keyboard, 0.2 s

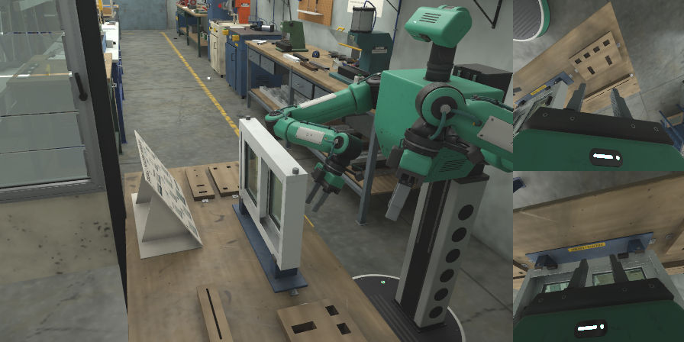R 186 628 1059, -45 88 -14, 30 0 -95, 42. L 274 392 651, -23 97 -7, -38 -15 -91, 48. Base. Camera 1577, 1 44 90, 100 -2 0

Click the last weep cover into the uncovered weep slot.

esc
